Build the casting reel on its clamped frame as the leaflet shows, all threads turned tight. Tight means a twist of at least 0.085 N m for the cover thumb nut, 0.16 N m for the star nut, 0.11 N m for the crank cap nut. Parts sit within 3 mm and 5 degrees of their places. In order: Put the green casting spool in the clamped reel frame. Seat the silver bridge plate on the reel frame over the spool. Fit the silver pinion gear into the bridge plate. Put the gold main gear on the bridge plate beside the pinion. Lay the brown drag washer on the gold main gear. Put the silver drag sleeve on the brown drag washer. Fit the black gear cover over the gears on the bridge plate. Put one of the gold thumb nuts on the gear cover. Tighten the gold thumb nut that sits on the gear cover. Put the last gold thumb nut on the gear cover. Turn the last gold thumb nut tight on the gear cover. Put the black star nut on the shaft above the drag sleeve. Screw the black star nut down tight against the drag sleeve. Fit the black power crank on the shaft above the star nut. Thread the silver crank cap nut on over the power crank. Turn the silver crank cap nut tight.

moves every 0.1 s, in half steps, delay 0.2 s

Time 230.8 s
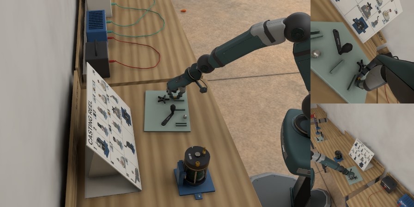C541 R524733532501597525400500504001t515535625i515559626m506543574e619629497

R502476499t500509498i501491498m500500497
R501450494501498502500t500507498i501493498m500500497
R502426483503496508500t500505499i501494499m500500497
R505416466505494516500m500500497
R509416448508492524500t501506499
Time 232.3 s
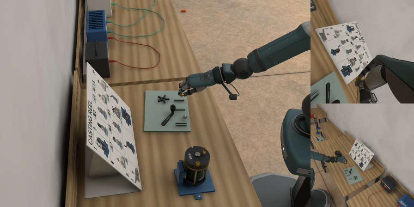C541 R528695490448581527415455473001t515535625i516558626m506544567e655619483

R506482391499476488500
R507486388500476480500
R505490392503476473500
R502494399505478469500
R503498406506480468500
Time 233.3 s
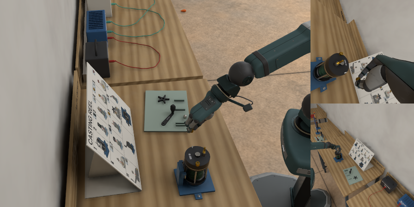C541 R532691439475596516421490439001t515535624i516558626m506545565e647620480

R503530480m500499501
R501514492499498498500t501506499m500499502
hold
hold
hold
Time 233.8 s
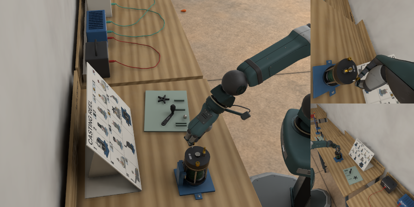C541 R532697433484597519424500435001t515535625i516559626m506544567e639621476

hold
R500508500498500501500
R498514501
R498514501498502501500
R500512500
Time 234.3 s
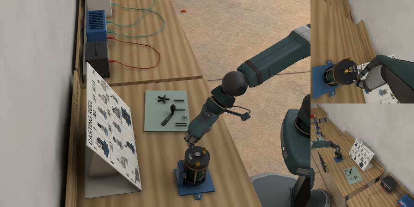C541 R532698433484597519424500436001t515535625i516559626m506544567e639621476

R500510500
R500508500
R500506500
hold
Ri501494498
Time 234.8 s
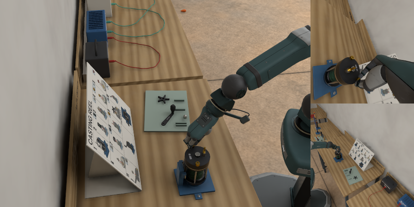C541 R532700433483597518423499436001t515535625i516558626m506544567e638621476

Rt501508498
Ri501493498m500500499
Rt501509497
Rm500501498
Ri501493497
Rt501506498i501494498m500500499
Rt500502500i500498500m500499500
R500500500t500499500i500501500m500499501
Rt500497500i500503500
Rt500496500i499505500
hold
Rt500499500m500500502
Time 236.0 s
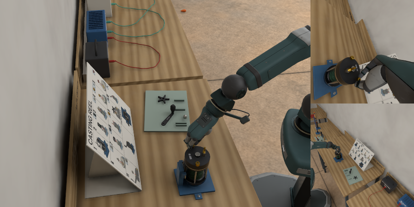C541 R532700433484597518423499436004t515532625i516560626m507544566e638621476

Ri500500499
R500500500499502498500m500500502
R498500501492512493500t500501500m500500502
R497502502486522488500m500500502
R495502504483528488500m500500502
R496500505482530489500i500499500m500500502
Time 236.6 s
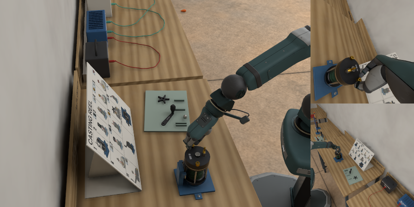C541 R532701433486598516421499439007t515531625i515562625m507544569e638621476

R498498504482530489500m500500502
R502500509483528490500m500500502
R516500525489520496500m500500502
R528500541494512499500m499500502
R511500532500506500500
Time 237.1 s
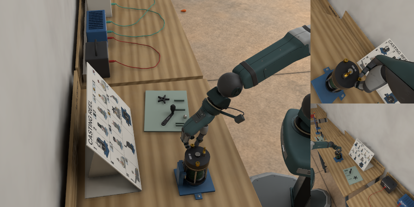C541 R532701433500600502407500463006t515532625i516562625m507543572e637622476

R483500508m500500501
R463502477500498500500
R461500457500494500500
R472498449500492500500
R487500450500492500500
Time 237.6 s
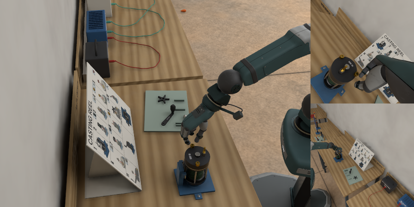C541 R531701437500600500405500468006t515532625i516562625m506543574e637622477

R508502467498494501500t508511498
R523500488500496503500t513518498
R535500521500502500500t508518496
R541500545500506500500t502506499
R528498551500508500500t499499500
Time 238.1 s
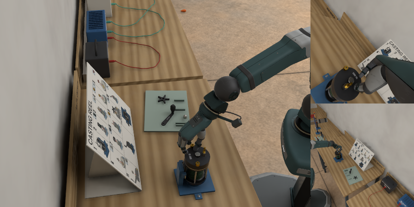C541 R529701428500600500407500462011t513526625i516562625m507543574e634623474

R511500549500510500500t498496501
R491502539t498496501i500489498
R478500514i501485498
R463500477502498499500i500495499
R459502458500494500500i499500500
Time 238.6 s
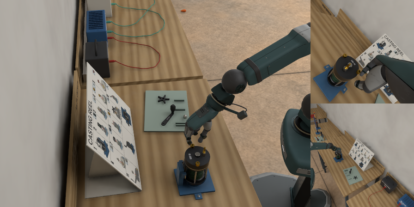C541 R535701438500600500405500468008t516533624i515569626m507543574e641621478

R472500449500492500500i500502500
R489498451500492500500
R508502467498494501500t508511499
R522500489t511518498
R535500521498502501500t505515497
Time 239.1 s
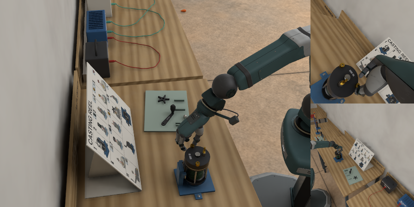C541 R528701430501600501407501463020t507517625i516561625m507544574e632623474

R541500545500506500500t502505499
R528498551500508500500t499499500
R511500549500508500500t498496501
R491502539502508499500i500490498
R476500515i501485498
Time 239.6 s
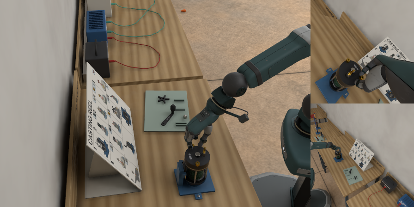C541 R536701434499600500406499465007t517535624i516571627m507544574e640621477

R463500477502498499500i500495499
R461502457500494500500i499500500
R473500450500492500500
R486498451500492500500
R493502463t507510499i500501500
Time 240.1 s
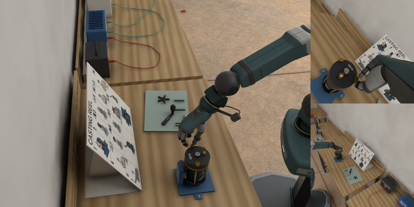C541 R530701435500600500406500467005t516532624i516560625m507544574e635622476

R495500479500498503500t512518498
Rt506519497
R501500502t501505499
Rt499499500
R500500500t498496501
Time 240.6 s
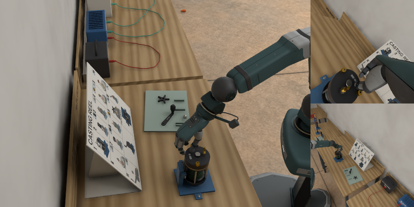C541 R527701427500600500407500462004t517534624i516561625m507544574e631624473

R507500502t498497501
R522500503500500500500
R534500515
R539498536500504500500
R534498549500508500500
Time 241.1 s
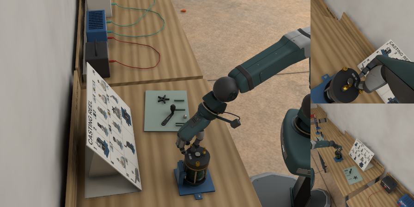C541 R529701427500600500407500462005t515532624i516562625m507544574e633623474

R522500553500510500500
R502502543502508499500
R485502526i501485498
R467500492i501490498
R459502465500496500500i500498500
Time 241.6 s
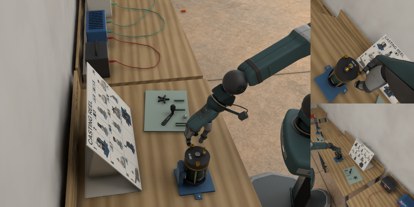C541 R536701438500600500405500468009t515532625i515568626m507544574e641621478

R464500452500494500500
R479498448500492500500i499502501
R498500457500492500500i500501500
R517500475t511514499
R530498503t512520497
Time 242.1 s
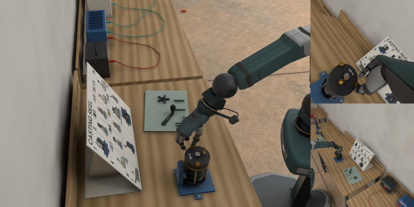C541 R528701431500600500407501464017t505520625i515561626m507544574e632623474

R539500536498504501500t505511498
R535500551498508501500t500501500
R521500552500510500500t498497501
R501502544502508499500
R484502529i500486497
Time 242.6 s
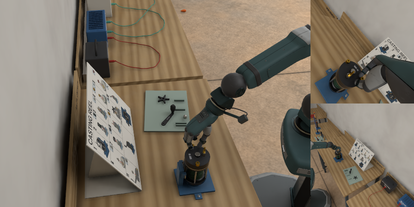C541 R535701432500600500407500464002t518536624i516563626m507544574e640621477

R469500495t499499500i501488498
R459502465502496499500i500498500
R464500452500494500500
R479500448500492500500i500502500
R498500457498492501500
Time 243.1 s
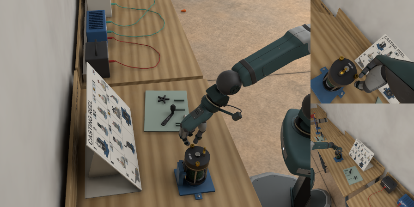C541 R530701435500600500406500467004t516532624i516560625m507544574e636622476

R517500475t511514499
R530498503498500501500t511520497
R541500535500504500500t504510498
R535498551500508500500t500501500
R519500553500510500500t498497501
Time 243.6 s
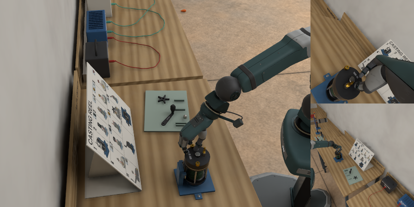C541 R531701428500600500407500462005t516532624i516561625m507544574e635622475

R501502544502508499500i499495499
R484502532502506499500i500486498
R470500497500502500500i501487498
R458502464502496499500i500497500
R464500452500492500500i500501500
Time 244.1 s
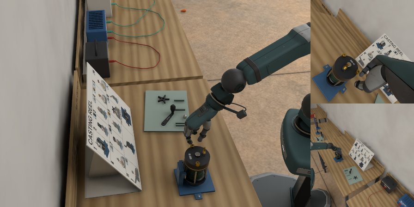C541 R534701439500600500405500468006t516532624i515563626m507544574e640621478

R479500448500490500500
R498500457
R515502474498496501500t511514498
R530500503t510520497
R541500535498504501500t505512497
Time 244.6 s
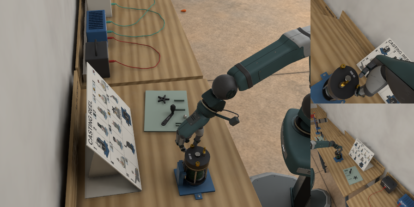C541 R528701429501600500407501463020t509517626i516561625m507544574e632623474

R534498539500506500500t500502500
R515500521t498497501
R503502508
Rt498497501i499495499
hold
